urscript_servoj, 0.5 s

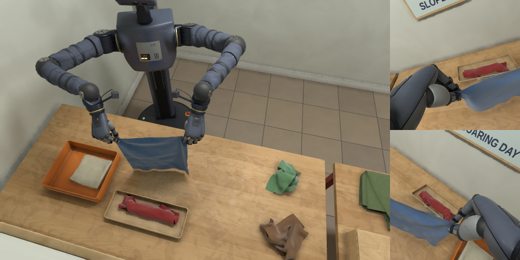R joints 107 41 -92 90 79 -66 65, 645 -146 329, 3 30 -95, 99 -11 0, 0, tips 15 39 125, 17 53 126, 6 45 63, -10 43 56, -22 42 51. L joints 114 36 -107 77 101 -53 41, 677 140 328, -3 -30 -95, -99 11 0, 0, tips 15 -44 125, 21 -53 126, 4 -49 126, -13 -47 121, -28 -48 110. Torso joints 683. Base. Camera 1196 131 1219, -53 5 -85, 11 99 -1
servoj([1.8620, 0.7177, -1.6015, 1.5758, 1.3764, -1.1560, 1.1427]) # right
rq_move(255) # right
set_thumb([0.015, 0.039, 0.125]) # right
set_index([0.017, 0.053, 0.126]) # right
set_middle([0.006, 0.045, 0.063]) # right
set_ring([-0.010, 0.043, 0.056]) # right
set_little([-0.022, 0.042, 0.051]) # right
servoj([1.9919, 0.6243, -1.8672, 1.3435, 1.7596, -0.9173, 0.7115]) # left
rq_move(255) # left
set_thumb([0.015, -0.044, 0.125]) # left
set_index([0.021, -0.053, 0.126]) # left
set_middle([0.004, -0.049, 0.126]) # left
set_ring([-0.013, -0.047, 0.121]) # left
set_little([-0.028, -0.048, 0.110]) # left
set_torso([0.683])
set_base([0.000, 0.000, 0.0000])

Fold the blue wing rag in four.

servoj([1.8612, 0.7184, -1.6039, 1.5810, 1.3621, -1.1541, 1.1564]) # right
set_thumb([0.016, 0.054, 0.120]) # right
set_index([0.019, 0.038, 0.120]) # right
set_little([-0.021, 0.042, 0.051]) # right
servoj([1.9904, 0.6229, -1.8667, 1.3403, 1.7578, -0.9148, 0.7117]) # left
set_thumb([0.017, -0.062, 0.119]) # left
set_index([0.020, -0.041, 0.122]) # left
set_middle([0.005, -0.044, 0.123]) # left
set_ring([-0.013, -0.047, 0.122]) # left
set_base([0.000, 0.000, 0.0002])
